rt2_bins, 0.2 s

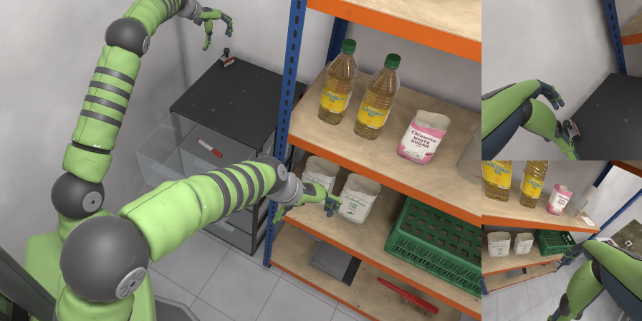R 582 73 1092, 0 0 -100, 100 0 0, 118, tips 15 -28 141, 23 110 144, 6 110 144. L 533 885 1045, 15 6 -99, -91 -39 -16, 92, tips 15 13 143, 23 -95 144, 6 -95 144. Camera 317 -376 1956, 15 60 -79, 97 -24 0

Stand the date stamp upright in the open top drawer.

0 128 128 128 128 128 128 0 128 128 128 128 128 128 128 128 128 141 154 120 130 125 135 57 128 128 128 128 128 128 128 128 128
